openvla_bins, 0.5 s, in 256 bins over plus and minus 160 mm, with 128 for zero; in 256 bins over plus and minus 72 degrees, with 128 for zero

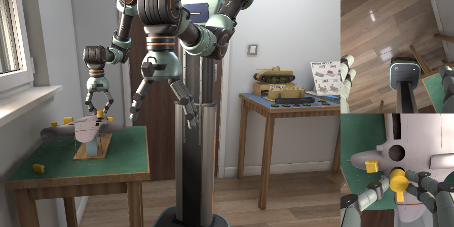R -300 -14 1090, -1 94 34, -99 3 -11, 22, tips 0 -19 145, 12 20 146, -12 20 147. L -18 10 577, 1 96 27, -93 -9 37, 126, tips 0 75 145, 12 -74 147, -12 -74 147. Base. Camera 428, -1 -96 -26

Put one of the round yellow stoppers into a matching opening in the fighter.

129 133 130 130 128 129 14 128 128 128 128 128 128 128 128 128 128 128 128 128 128 128 255 128 128 128 128 128 128 128 128 128 128 128 128
